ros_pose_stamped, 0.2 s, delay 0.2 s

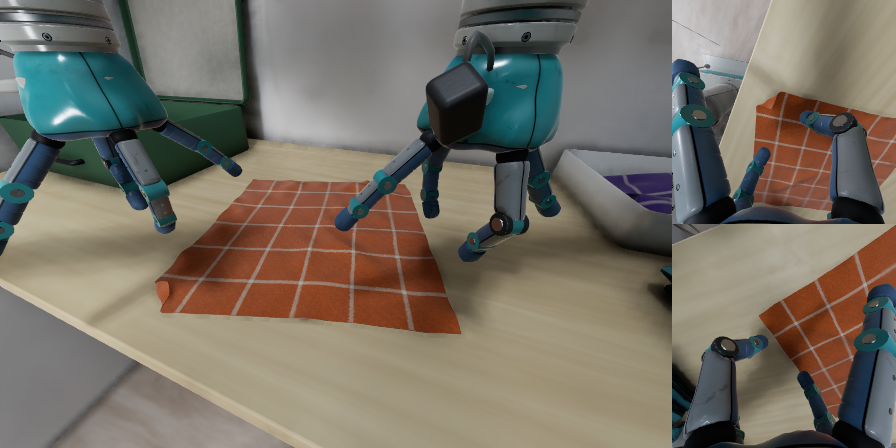R 352 -83 892, 0 0 -100, 98 20 0, 50, tips 0 -32 123, 96 0 109, 0 32 123, -95 0 110. L 356 203 894, -1 0 -100, 57 82 -1, 50, tips 0 32 123, 97 0 108, 0 -32 123, -96 0 109. Base. Head 4 34. Camera 166 6 1014, 83 6 -56, 7 -100 0
right_pose: {position: {x: 0.3517, y: -0.0828, z: 0.8921}, orientation: {x: -0.632, y: -0.775, z: 0.001, w: 0.002}}
right_gripper: {position: 0.0500}
right_thumb: {thumb_x: 0.0000, thumb_y: -0.0318, thumb_z: 0.1230}
right_index: {index_x: 0.0960, index_y: 0.0000, index_z: 0.1086}
right_middle: {middle_x: 0.0000, middle_y: 0.0316, middle_z: 0.1233}
right_ring: {ring_x: -0.0947, ring_y: 0.0000, ring_z: 0.1099}
left_pose: {position: {x: 0.3556, y: 0.2034, z: 0.8938}, orientation: {x: -0.297, y: -0.955, z: 0.003, w: 0.002}}
left_gripper: {position: 0.0501}
left_thumb: {thumb_x: 0.0000, thumb_y: 0.0319, thumb_z: 0.1229}
left_index: {index_x: 0.0966, index_y: 0.0000, index_z: 0.1081}
left_middle: {middle_x: 0.0000, middle_y: -0.0316, middle_z: 0.1230}
left_ring: {ring_x: -0.0959, ring_y: 0.0000, ring_z: 0.1085}
base: {forward: 0.0000, left: 0.0000, turn_left: 0.000}
head: {pan: 0.071, tilt: 0.593}

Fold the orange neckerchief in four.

right_pose: {position: {x: 0.3837, y: -0.0803, z: 0.8964}, orientation: {x: -0.652, y: -0.758, z: 0.000, w: 0.002}}
right_gripper: {position: 0.0498}
right_thumb: {thumb_x: 0.0000, thumb_y: -0.0316, thumb_z: 0.1230}
right_index: {index_x: 0.0966, index_y: 0.0000, index_z: 0.1084}
right_middle: {middle_x: 0.0000, middle_y: 0.0312, middle_z: 0.1232}
right_ring: {ring_x: -0.0962, ring_y: 0.0000, ring_z: 0.1084}
left_pose: {position: {x: 0.3847, y: 0.1997, z: 0.8979}, orientation: {x: -0.423, y: -0.906, z: 0.002, w: 0.001}}
left_gripper: {position: 0.0503}
left_thumb: {thumb_x: 0.0000, thumb_y: 0.0320, thumb_z: 0.1229}
left_index: {index_x: 0.0967, index_y: 0.0000, index_z: 0.1081}
left_middle: {middle_x: 0.0000, middle_y: -0.0317, middle_z: 0.1229}
left_ring: {ring_x: -0.0959, ring_y: 0.0000, ring_z: 0.1084}
